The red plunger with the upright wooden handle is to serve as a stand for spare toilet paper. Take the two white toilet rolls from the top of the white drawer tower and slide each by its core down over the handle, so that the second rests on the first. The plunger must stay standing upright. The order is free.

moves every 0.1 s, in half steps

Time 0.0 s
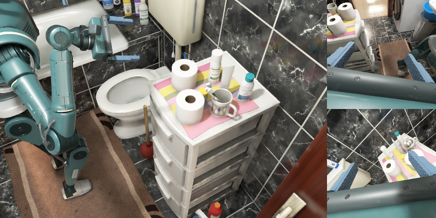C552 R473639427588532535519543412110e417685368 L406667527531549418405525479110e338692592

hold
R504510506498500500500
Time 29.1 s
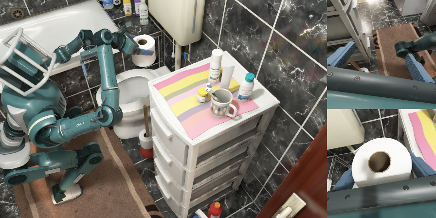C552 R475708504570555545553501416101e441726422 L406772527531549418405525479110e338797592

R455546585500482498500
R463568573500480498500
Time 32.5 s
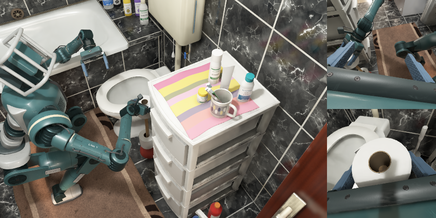C552 R468833521540554574588500452101e442791407 L406772527531549418405525479110e338797592

R500590500e482544510
R500592500e468564508
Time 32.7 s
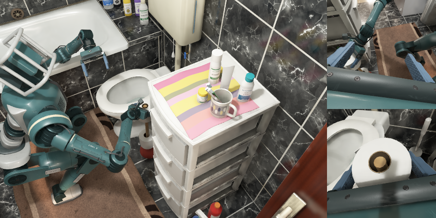C552 R469842521540554574588500452101e440796408 L406772527531549418405525479110e338797592

R498594500e444594507
R498598498e426606509
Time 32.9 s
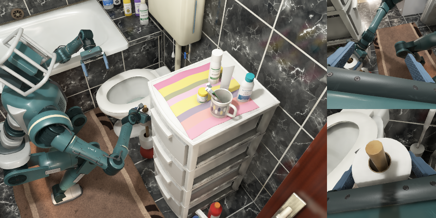C552 R468853522540554574588500452101e435805409 L406772527531549418405525479110e338797592

R500596498500502500500e426592515
R500598498e432574521
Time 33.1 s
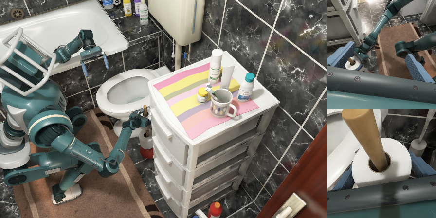C552 R468863522540554574587501452101e427815411 L406772527531549418405525479110e338797592

R500596498e442558527
R500596498e452546531
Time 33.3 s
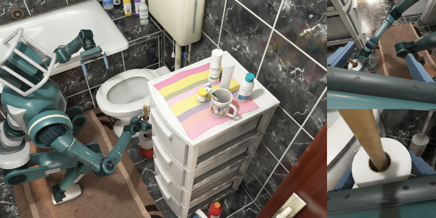C552 R468871521541554574587500451101e421821414 L406772527531549418405525479110e338797592

R498594500500500500500e457538537
R498592500e461532541
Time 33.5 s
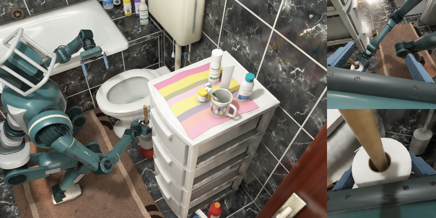C552 R468881521541554574588500452101e417825417 L406772527531549418405525479110e338797592

R498574500e473522538
R500558500e484512532
